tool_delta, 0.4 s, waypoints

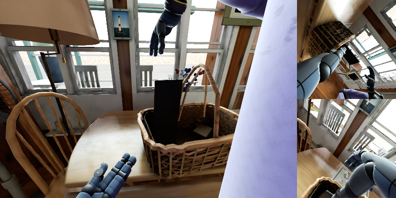R 31 -40 402, -13 99 -3, -24 0 97, 72, tips 17 -4 106, 26 84 107, 7 84 107. L -81 159 120, 20 -85 48, -44 -52 -73, 26, tips 51 -88 63, 26 -130 85, 7 -130 85. Head -50 20. Camera 410, 0 34 94, 100 0 0

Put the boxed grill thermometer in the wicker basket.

R523500476500500500500t500499500i500501500m500500500 L500500500500500500499t500500500i500500500m500501500 E500499
